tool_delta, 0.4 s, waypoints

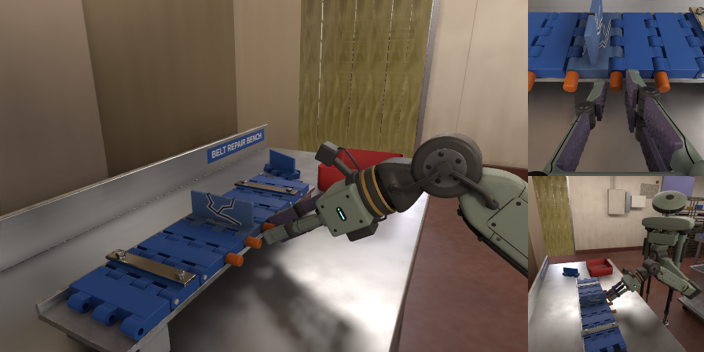R 22 248 485, -75 53 39, 46 0 89, 21. Base. Camera 302, 0 32 95, 100 1 0

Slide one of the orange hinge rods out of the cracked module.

R500500500500500500486 B500500500
